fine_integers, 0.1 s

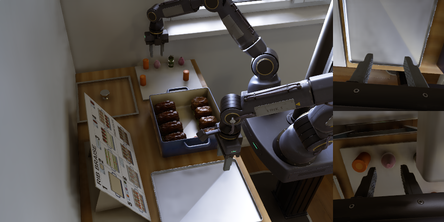R 458 -561 954, 0 0 -100, -100 1 0, 41. L 392 227 1053, 0 0 -100, -1 -100 0, 53. Base. Camera 729 889 1946, -16 -71 -68, -98 22 0
45778,-56110,95416,-22098,22299,-22,4119,39169,22749,105273,-31385,113,-3,5253,0,0,0

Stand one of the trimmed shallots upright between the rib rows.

45806,-55932,93284,-22107,22286,-3,4119,39169,22737,105274,-31382,112,-3,5253,28,18,2
